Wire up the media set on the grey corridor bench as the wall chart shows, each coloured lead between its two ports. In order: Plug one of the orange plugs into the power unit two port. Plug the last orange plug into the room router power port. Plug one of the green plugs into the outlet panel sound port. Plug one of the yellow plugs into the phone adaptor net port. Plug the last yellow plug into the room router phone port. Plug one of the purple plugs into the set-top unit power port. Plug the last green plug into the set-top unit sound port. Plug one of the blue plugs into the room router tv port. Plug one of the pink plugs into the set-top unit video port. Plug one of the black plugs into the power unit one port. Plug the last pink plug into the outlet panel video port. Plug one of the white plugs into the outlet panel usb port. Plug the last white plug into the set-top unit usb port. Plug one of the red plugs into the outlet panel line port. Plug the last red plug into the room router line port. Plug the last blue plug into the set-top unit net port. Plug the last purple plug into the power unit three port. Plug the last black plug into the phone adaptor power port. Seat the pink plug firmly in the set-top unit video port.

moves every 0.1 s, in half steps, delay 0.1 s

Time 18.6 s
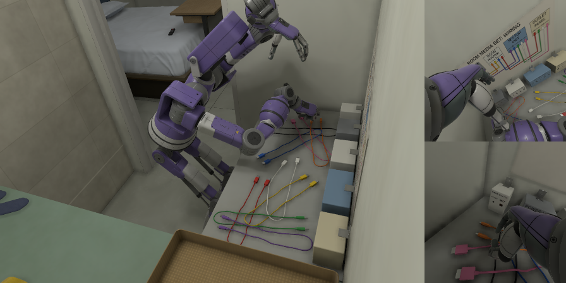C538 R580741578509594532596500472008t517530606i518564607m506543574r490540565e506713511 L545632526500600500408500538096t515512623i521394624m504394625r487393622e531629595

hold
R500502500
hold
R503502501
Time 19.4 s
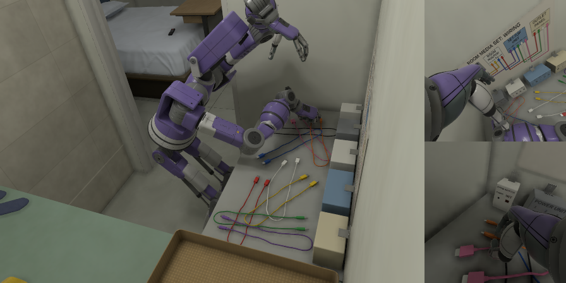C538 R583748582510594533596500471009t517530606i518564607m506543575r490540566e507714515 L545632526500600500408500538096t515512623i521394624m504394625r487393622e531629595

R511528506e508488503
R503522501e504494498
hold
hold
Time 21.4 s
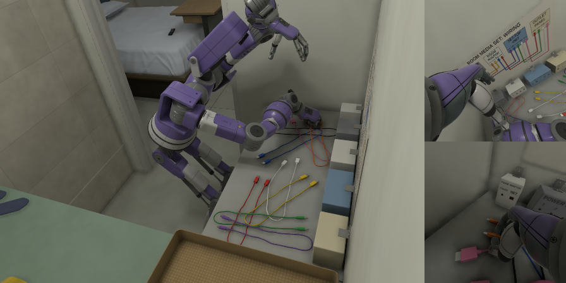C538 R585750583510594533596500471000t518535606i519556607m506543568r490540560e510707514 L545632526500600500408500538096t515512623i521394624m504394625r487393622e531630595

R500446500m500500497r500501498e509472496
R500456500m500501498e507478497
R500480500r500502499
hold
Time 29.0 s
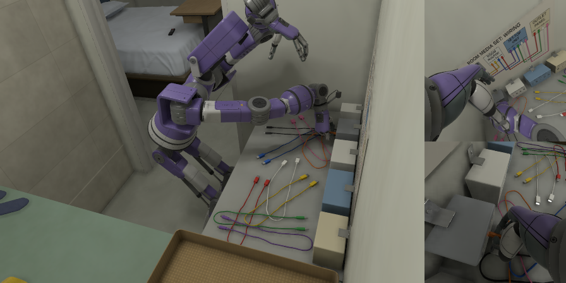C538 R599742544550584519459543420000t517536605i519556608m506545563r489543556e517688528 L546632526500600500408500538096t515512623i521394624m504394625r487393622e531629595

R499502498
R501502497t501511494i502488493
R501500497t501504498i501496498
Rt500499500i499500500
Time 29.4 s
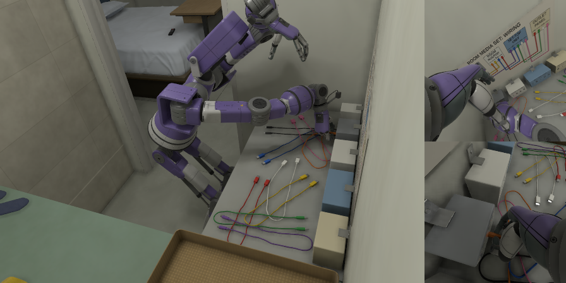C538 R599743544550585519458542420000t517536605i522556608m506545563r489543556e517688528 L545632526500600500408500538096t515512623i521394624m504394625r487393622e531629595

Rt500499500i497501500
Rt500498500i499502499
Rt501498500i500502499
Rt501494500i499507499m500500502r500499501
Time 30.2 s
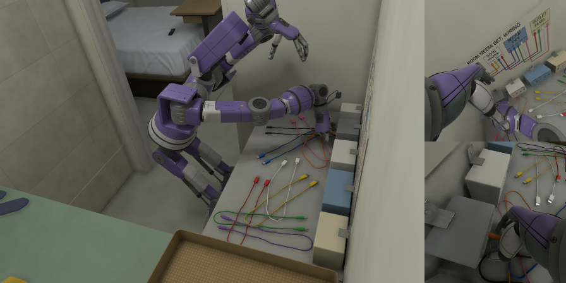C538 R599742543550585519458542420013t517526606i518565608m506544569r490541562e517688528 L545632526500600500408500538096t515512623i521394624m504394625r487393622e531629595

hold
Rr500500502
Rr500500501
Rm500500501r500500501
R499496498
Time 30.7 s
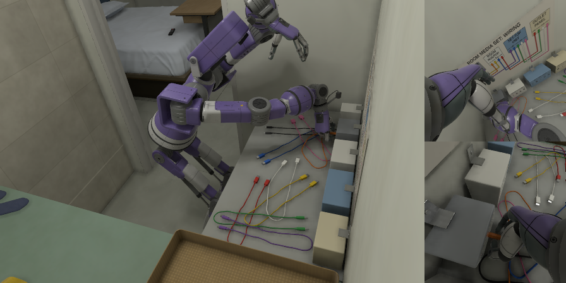C538 R599742544550585519458542420011t517529607i518565608m506544573r490540565e517688528 L545632526500600500408500538096t515512623i521394624m504394625r487393622e531629595

R487476495
R474454489500498500500e498480442
R470448491498486501500e495476437
R471454497495474504500e492476445
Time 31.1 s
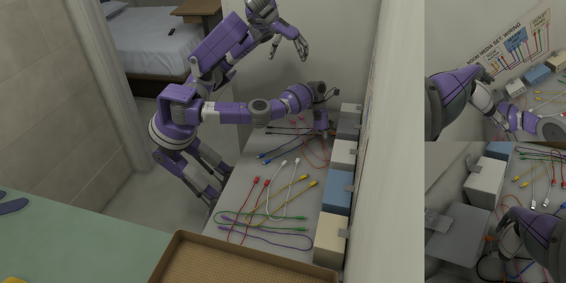C538 R595735542549585520461542418010t517529607i518565608m506544574r490540566e516685519 L545632526500600500408500538096t515512623i521394624m504394625r487393622e531629595

R474462505493464505500e492480456
R478466509491462504500e492482464
R482472519490462502500e494482476
R486480530490462502500
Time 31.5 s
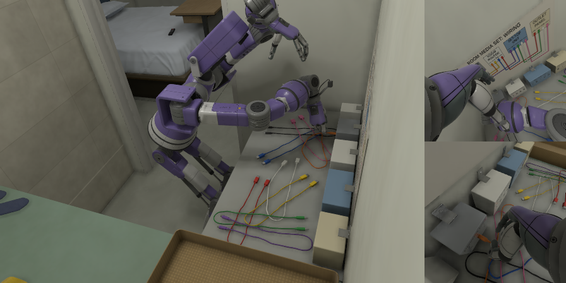C538 R590728544541587526483536408010t517529607i518565608m506544574r490540566e515682511 L545632526500600500408500538096t515512623i521394624m504394625r487393622e531630595

R492486538490460502500
R497492540492462501500
R503494542492462501500
R504496542491462499500
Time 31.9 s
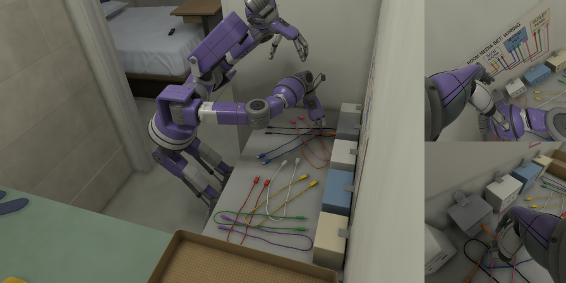C538 R589726552532590531509529405010t517529607i518565608m506544574r490540566e515680513 L545632526500600500408500538096t515512623i521394624m504394625r487393622e531629595

R504498542491462499500
R504500542490462498500
R507502543492462497500
R507504543492462497500e503494512
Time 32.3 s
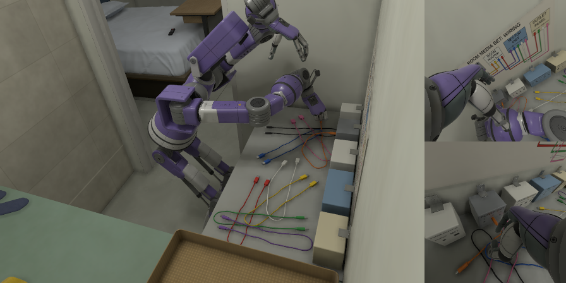C538 R590726561525591532536522409010t517529607i518565608m506544574r490540566e516679515 L545632526500600500408500538096t515512623i521394624m504394625r487393622e531629595

R506506541492462497500e502494510
R504508542491460495500e500498506
R506514541493462494500e500506504
R505518539493462494500
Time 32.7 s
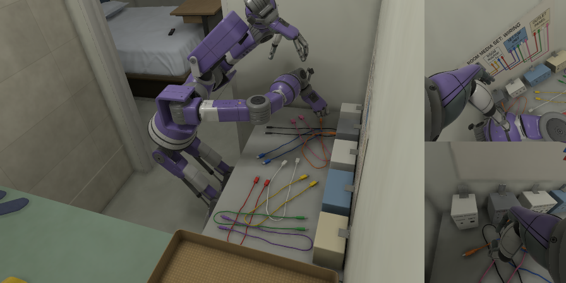C538 R590727569519593533557517420010t517529607i518565608m506544574r490540566e516679517 L545632526500600500408500538096t515512623i521394624m504394625r487393622e531629595

R505522533493462494500
R503526529495462493500
R503534523495462493500
R503538518494462492500
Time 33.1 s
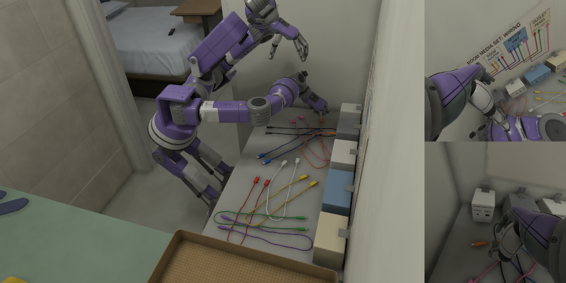C538 R591732576514593533577511438010t517529607i518565608m506544574r490540566e516681518 L545632526500600500408500538096t515512623i521394624m504394625r487393622e531629595

R502542514496462491500e493540483
R503540512496462491500e493538483
R502542510496460491500e490536482
R501538508497464493500e492532486
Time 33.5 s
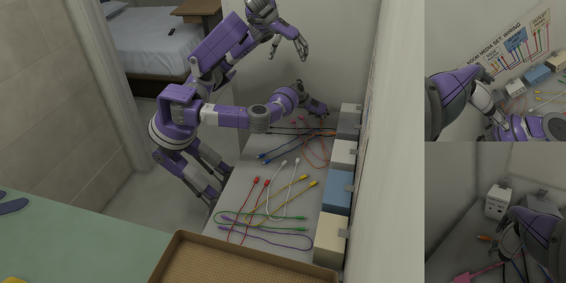C538 R592742579510594533593502464010t517529607i518565608m506544574r490540566e515689514 L545632526500600500408500538096t515512623i521394624m504394625r487393622e531630595

R500526504500478494500e494526490
R501510502501492497500e496514495
hold
hold
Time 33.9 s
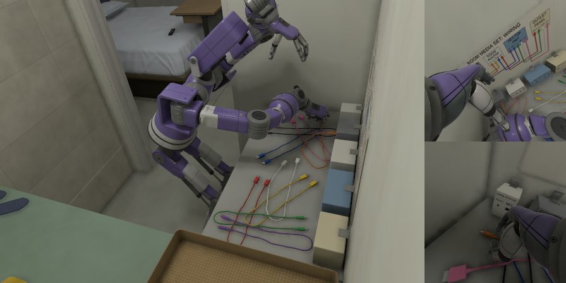C538 R592745580509594533597500474010t517529607i518565608m506544574r490540566e514693513 L545632526500600500408500538096t515512623i521394624m504394625r487393622e531629595

R513510505500498500500
R524522511500496500500
R525532513500496500500
R517534510500496500500
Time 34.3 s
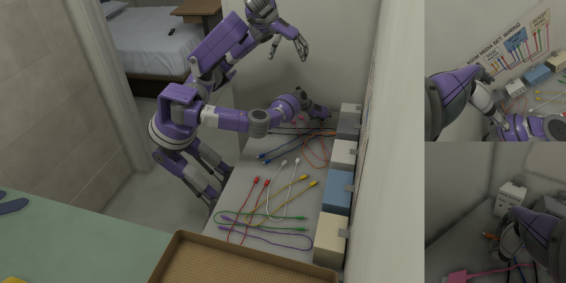C538 R595749582508594534597501477011t517529607i518565608m506544574r490540566e514695518 L546632526500600500408500538096t515512623i521394624m504394625r487393622e531629595

R510530504
R503522503
R500510500
R500504500
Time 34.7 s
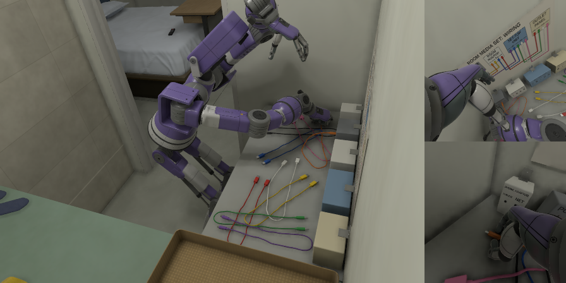C538 R596753582507594534597500478010t517529606i518565608m506544574r490540566e514697520 L545632526500600500408500538096t515512623i521394624m504394625r487393622e531629595

hold
Rt500504500i500495500
hold
hold
Rt500503500i501495500
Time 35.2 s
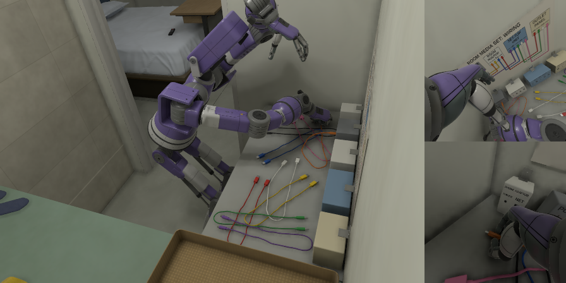C538 R597753582507594534597500478005t518533606i518561607m507544574r490540566e514697520 L545632526500600500408500538096t515512623i521394624m504394625r487393622e531629595

hold
Ri501495500
Rt500498500i500499500
Rt500501499i500498499m500500499r500500499
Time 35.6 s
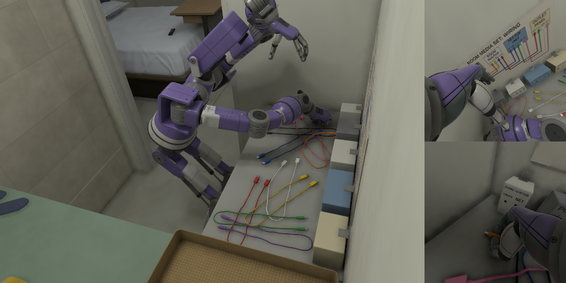C538 R597753582507594534597500478002t518534606i519557608m507544574r490540566e514698520 L545632526500600500408500538096t515512623i521394624m504394625r487393622e531629595

Rt500505497i500495497m500500497r500500497
Rt501507497i501495497
R500498500i501493497m500500497r500500497
R500490500t500507498m500500497r500500497
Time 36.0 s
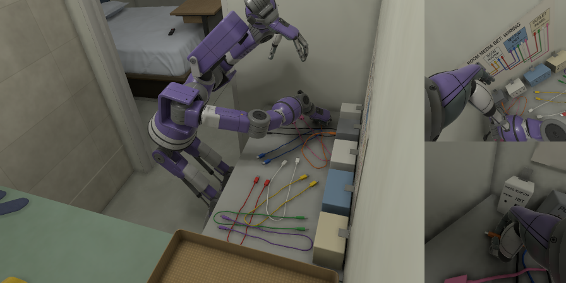C538 R597753582507594534597500478000t518535605i519557607m507544571r490540563e514698520 L545632526500600500408500538096t515512623i521394624m504394625r487393622e531629595

R500474500t500504499i500496499m500500497
R499460498t500502500i500498500m500500497r500500497
R500450500m500500497r500501497e504468490
R500448500i501497499m500500497
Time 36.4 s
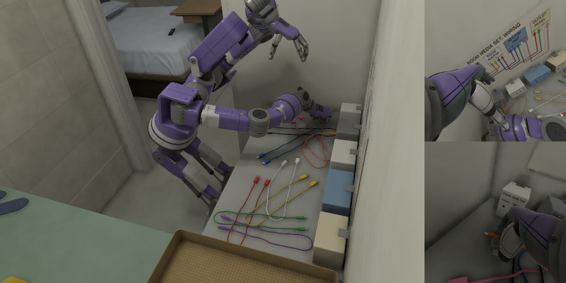C538 R596748582508594534597500478001t517534606i518557608m507544568r490540560e514695519 L545632526500600500408500538096t515512623i521394624m504394625r487393622e531629595

R500456500
hold
R500496500
hold
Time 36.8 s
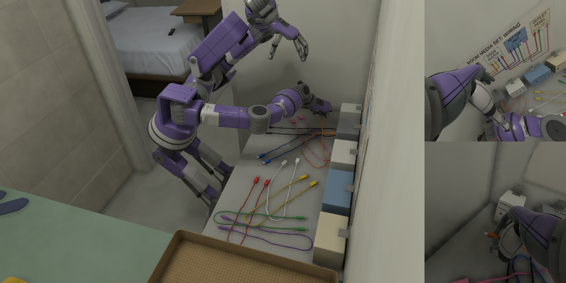C538 R596741582507594534597500477001t518534606i519557608m507544565r490541558e515691518 L545632526500600500408500538096t515512623i521394624m504394625r487393622e531629595

hold
R491474495500512500500
R483450490500526500500
R478432488499534498500t501503498i500497498m500501500r500501500
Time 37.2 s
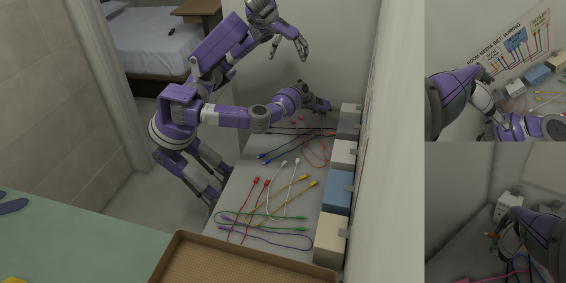C538 R595736581511594533595500469001t518534606i519557608m507544565r490541558e515688516 L546632526500600500408500538096t515512623i521394624m504394625r487393622e531629595

R473432487500538500500t501504498i500496497m500501499r500501499e501460493
R470430480500540500500t501505498m500501498e501456493
R469436474498540501500t501506497i501495497r500501498e500456494
R468442466499538503500i501494497
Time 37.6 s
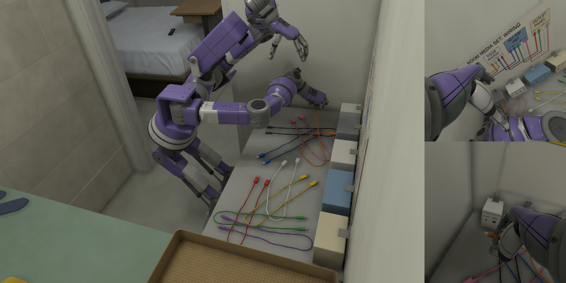C538 R589722577520594529583500445001t518535606i519556607m507545564r490542557e515680515 L545632526500600500408500538096t515512623i521394624m504394625r487393622e531629595

R465446458499538503500t501507497m500500499
R461454449499538503500
R462462445498538501500t501508497i502492497
R461470443500540500500e493480477
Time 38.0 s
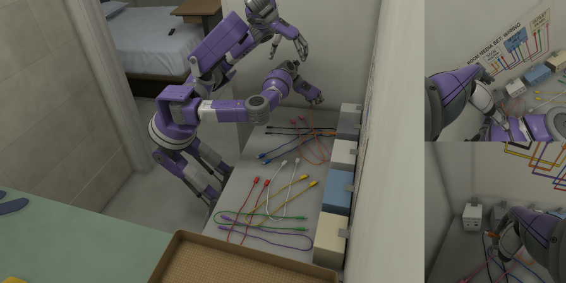C538 R582712567526594523566500425001t518535606i519556608m507545563r490543556e514675511 L545632526500600500408500538096t515512623i521394624m504394625r487393622e531629595

R462476440500540500500e490466476
R464482435499540503500e486456471
R467492431499538503500e485450474
R471506430499540503500e483456475 Le501500502
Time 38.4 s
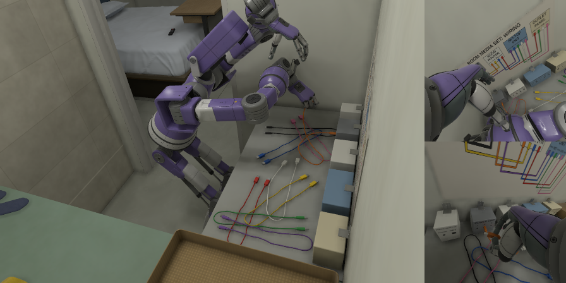C538 R576708556531594516546500411000t518535606i520556608m507545563r490543556e513669507 L545632526500600500408500538096t515512623i521394624m504394625r487393622e531629595

R477514429498540501500e487474479
R485530433499540503500e492504482
R491540437501538502500t501506497i500494496e498516484
R498548442500538500500t501504498i499496497
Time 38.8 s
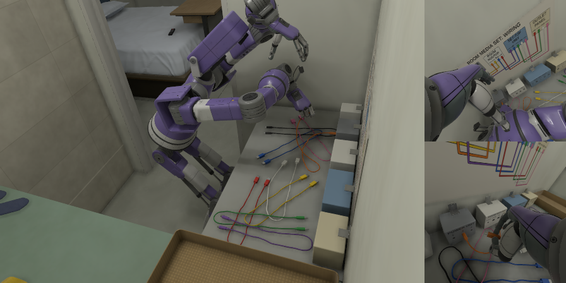C538 R572714540534594506516501401000t518535606i520556608m507545563r490543556e510666501 L546632526500600500408500538096t515512623i521394624m504394625r487393622e531629595

R502554447498538501500t501503499m500500501
R506556452498538501500i500497498r500500501
R509558453500538500500m500500502
R509558455500538500500
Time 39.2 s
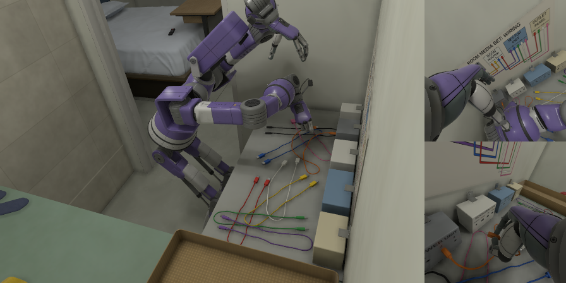C538 R573725529534594496488500401001t518534607i519556608m507545564r490543557e511673501 L545632526500600500408500538096t515512623i521394624m504394625r487393622e531629595

R512560456500538500500
R521560461500536500500
R526556469500530500500t500505498i500496498e511530532
R526546480i501495497m500500499
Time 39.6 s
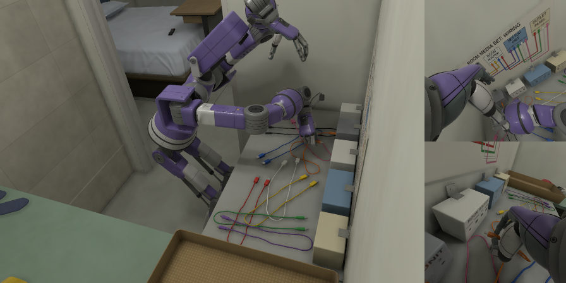C538 R576738520532594488463500407001t518534607i519556608m507545565r490543557e513681506 L545632526500600500408500538096t515512623i521394624m504394625r487393622e531629595

R522534486t501506497i501494497r500500499
R514518492499500498500t501507496i501493496m500500498
Rt501506497i501494497
Rt500503498i501497498
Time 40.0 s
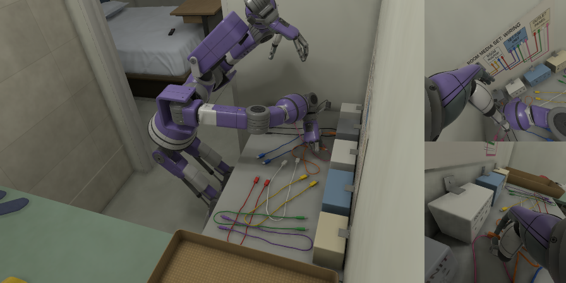C538 R580742519532594487461500408001t519535606i519556608m507545563r490543556e514684508 L545632526500600500408500538096t515512623i521394624m504394625r487393622e531629595

Rt500503499m500500501r500500501
R502500499
R511500495m500500502r500499501
R522500491500498500500
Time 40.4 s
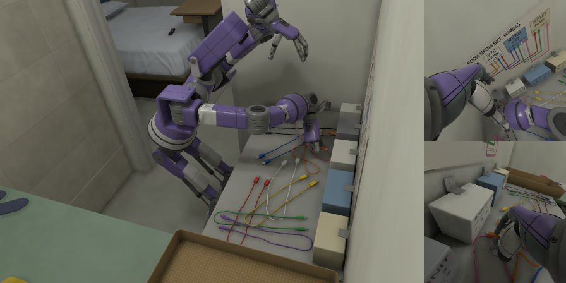C538 R580742518532594487462500408002t518534606i519556608m507545564r490543557e514684509 L545632526500600500408500538096t515512623i521394624m504394625r487393622e531629595

R524502490
R520502491499498498500
R513500495
R509500496
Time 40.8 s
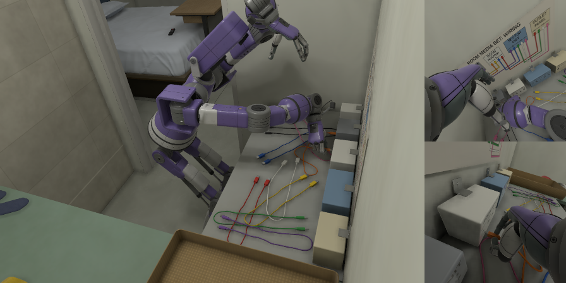C538 R585742516533594487463500407002t518534606i519556608m507545565r490542557e514684511 L545632526500600500408500538096t515512623i521394624m504394625r487393622e531629595

R508500499
R508500499
Rt500504498r500500501
Rt501505498i501495498r500501500
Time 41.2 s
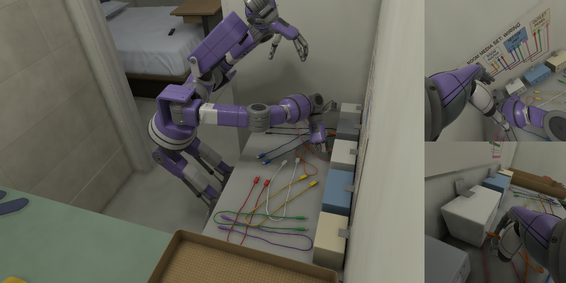C538 R586742516533594487463500407002t518534606i519557607m507545565r490542557e515685513 L545632526500600500408500538096t515512623i521394624m504394625r487393622e531629595

Rt501506498m500500499r500501499
Rt501507497i500494497m500500498
Rt501508496i501493496
R504500498i501492496e498508501
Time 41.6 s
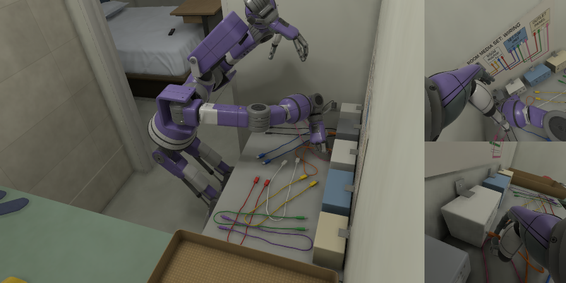C538 R586742516533594487463500407001t518535606i519556608m507545563r490543556e515685513 L545632526500600500408500538096t515512623i521394624m504394625r487393622e531629595

R506500498e499512503
Rr500500499
hold
hold
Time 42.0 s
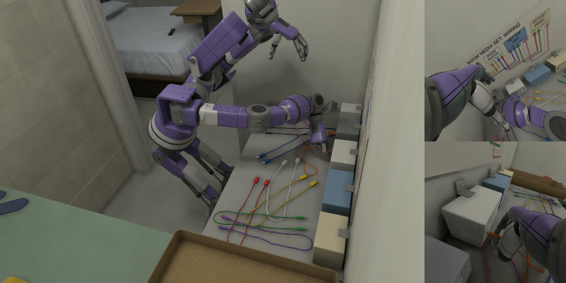C538 R586742516533594487463500407000t517535606i519556607m507545563r490543556e515686513 L545632526500600500408500538096t515512623i521394624m504394625r487393622e531629595

R506500498t502512494i502488493r500500501
R507498497t503516491i503484490
R510498498t503516491i503483489e500510506
R513498501e499512509
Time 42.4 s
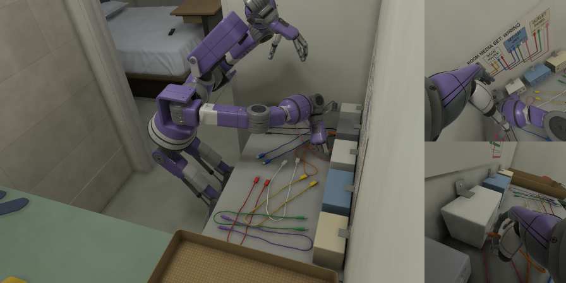C538 R586742516533594487462500407000t516536605i520557608m507545563r490543557e515687513 L545632526500600500408500538096t515512623i521394624m504394625r487393622e531629595

R513500499r500500499
R512500497
R514500498
R516500498
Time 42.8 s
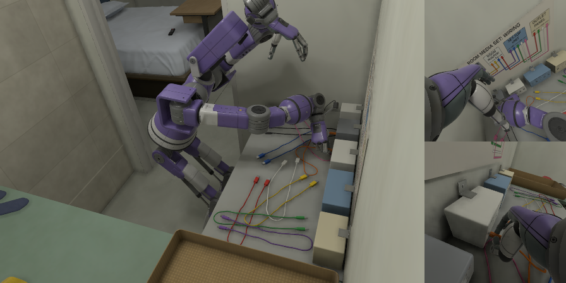C538 R587742516533594487462500407000t516537605i518557608m507545563r490543556e515688514 L545632526500600500408500538096t515512623i521394624m504394625r487393622e531629595

R518500497
R514500498
R514500498
hold
